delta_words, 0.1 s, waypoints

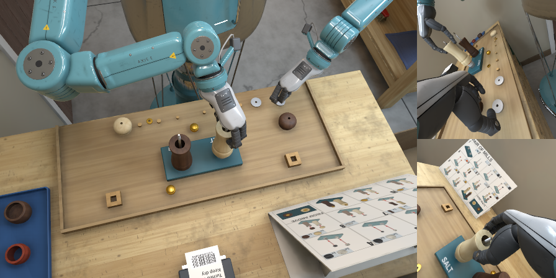R 66 642 312, -1 100 1, 51 1 -86, 42, tips 16 17 125, 23 74 126, 6 73 125. L 248 770 486, -2 100 -1, 76 2 65, 25, tips 17 -18 107, 16 -74 107, 6 -43 75. Base. Camera 819, 3 91 41, 100 -4 0

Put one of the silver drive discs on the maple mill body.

R down 2 tipnear 1 close 15t500517497i499492499m501492498 L down 1 tipaway 0 open 1t500500500i500500500m499500500 B500500500
